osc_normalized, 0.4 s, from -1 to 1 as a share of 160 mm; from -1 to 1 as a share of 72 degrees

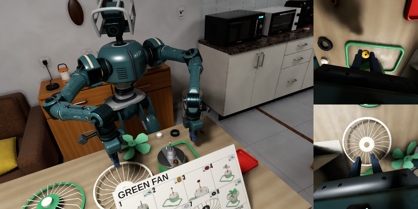R 554 -338 192, 0 0 -100, -100 10 0, 28. L 567 54 94, 0 0 -100, 94 -35 0, 22. Base. Camera 1121 -482 759, -72 45 -52, 57 81 -9

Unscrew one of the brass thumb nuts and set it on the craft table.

[0.167, 0.545, -0.099, -0.001, 0.002, -0.125, 0.49, 0.112, 0.405, -0.281, 0.005, -0.001, -0.225, 1.00, 0.000, 0.000, 0.000]
